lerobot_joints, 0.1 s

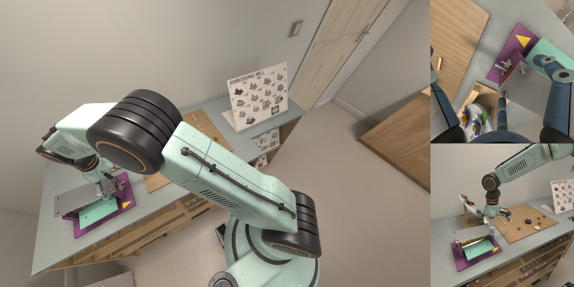R joints -46 45 74 -4 57 -46, 418 443 111, 0 1 -100, -7 100 1, 142, tips 0 -110 128, 58 33 146, -59 34 147. Torso joints 309. Base. Camera 33 176 691, 50 -27 -82, -47 -88 0
{"j1.pos": -46.2, "j2.pos": 44.8, "j3.pos": 74.2, "j4.pos": -4.1, "j5.pos": 57.3, "j6.pos": -46.0, "grip.pos": 100, "thumb_x.pos": 0.0, "thumb_y.pos": -110.0, "thumb_z.pos": 127.9, "index_x.pos": 57.8, "index_y.pos": 33.2, "index_z.pos": 146.5, "middle_x.pos": -58.7, "middle_y.pos": 33.7, "middle_z.pos": 146.9, "t1.pos": 309.2, "forward.pos": 0.0, "left.pos": 0.0, "turn_left.pos": 0.0}

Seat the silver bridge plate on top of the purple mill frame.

{"j1.pos": -46.2, "j2.pos": 44.8, "j3.pos": 74.2, "j4.pos": -4.1, "j5.pos": 57.3, "j6.pos": -46.0, "grip.pos": 91, "thumb_x.pos": 0.0, "thumb_y.pos": -110.0, "thumb_z.pos": 127.5, "index_x.pos": 46.0, "index_y.pos": 26.4, "index_z.pos": 147.5, "middle_x.pos": -48.0, "middle_y.pos": 27.9, "middle_z.pos": 147.9, "t1.pos": 309.2, "forward.pos": 0.0, "left.pos": 0.1, "turn_left.pos": 0.0}
